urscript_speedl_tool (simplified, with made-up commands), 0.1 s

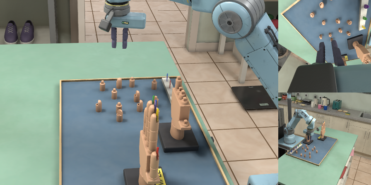R -40 498 1104, 0 100 -1, 100 0 -6, 17. Camera 688, 2 51 86, 100 -5 0

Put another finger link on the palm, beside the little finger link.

speedl(in_tool([0.120, -0.140, 0.194, 0.02, 0.05, 0.22]), a=5)
rq_move(195)
